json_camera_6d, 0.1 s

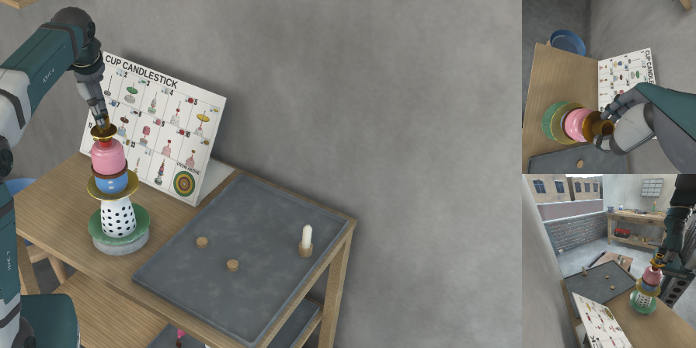R -344 -119 1327, 21 90 38, -22 -34 91, 27, tips 15 26 124, 23 67 125, 6 67 125. Base. Camera 1121, 3 -77 -64
{"arm": {"position": [-0.344, -0.119, 1.327], "rotation": [-0.952, 0.278, -0.127, -0.221, -0.338, 0.915], "gripper": 0.027, "thumb": [0.015, 0.026, 0.124], "index": [0.023, 0.067, 0.125], "middle": [0.006, 0.067, 0.125]}, "base": [0.000, 0.000, 0.000]}

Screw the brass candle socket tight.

{"arm": {"position": [-0.342, -0.119, 1.327], "rotation": [-0.979, -0.147, 0.145, 0.186, -0.323, 0.928], "gripper": 0.011, "thumb": [0.016, 0.035, 0.122], "index": [0.023, 0.066, 0.125], "middle": [0.006, 0.062, 0.124]}, "base": [0.000, 0.000, 0.000]}
